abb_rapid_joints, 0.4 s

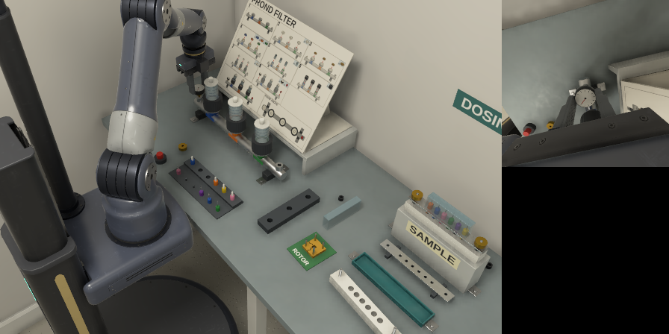R joints -40 45 74 -1 62 -54, 460 328 896, 1 -1 -100, 100 7 1, 38. Torso joints 472. Base. Camera -233 -850 1892, 43 57 -70, 79 -61 -1
MoveAbsJ [-39.6,44.8,73.7,-0.7,61.5,-54.1], vmax, fine, tool0;
g_MoveTo 38.0;
Set_torso [472.3];
Set_base [0.0,0.0,0.0];

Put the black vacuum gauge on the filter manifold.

MoveAbsJ [-39.6,45.4,74.0,-0.7,60.7,-54.1], vmax, fine, tool0;
g_MoveTo 27.9;
Set_base [-0.2,0.0,0.0];
